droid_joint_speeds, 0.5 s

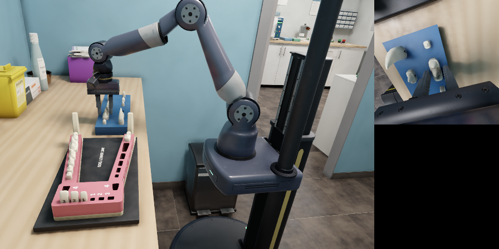R joints 17 40 71 0 69 74, 550 -155 60, 0 0 -100, 100 -2 0, 30. Torso joints 500. Base. Camera 457 803 453, -22 -88 -42, -98 20 8

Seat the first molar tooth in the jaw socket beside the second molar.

[0.00, 0.02, 0.02, 0.00, -0.04, 0.00, 0.72, 0.000, 0.000, 0.000, 0.000]
